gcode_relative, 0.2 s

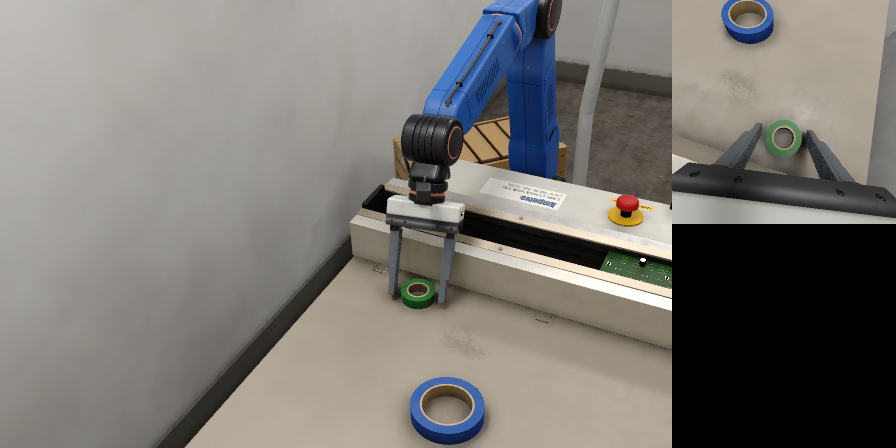R 809 -567 20, 36 -25 -90, -56 -83 1, 80. Camera 1852 -895 955, -80 15 -58, 24 97 -9

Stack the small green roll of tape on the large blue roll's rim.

G91 G1 X0.3 Y-0.3 Z-0.3 A0.1 B0.2 C0.0 S51.1
